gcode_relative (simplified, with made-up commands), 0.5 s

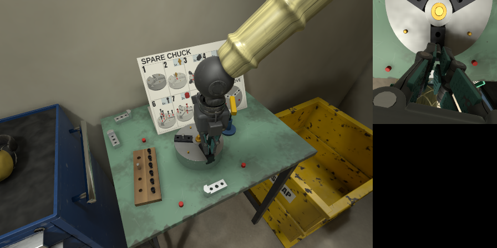R 579 -176 127, 1 0 -100, -36 -93 -1, 8. Camera 297 52 582, 61 -34 -71, -52 -85 -4

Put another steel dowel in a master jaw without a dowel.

G91 G1 X0.0 Y-0.1 Z-12.6 A0.0 B0.0 C0.0 S0.0
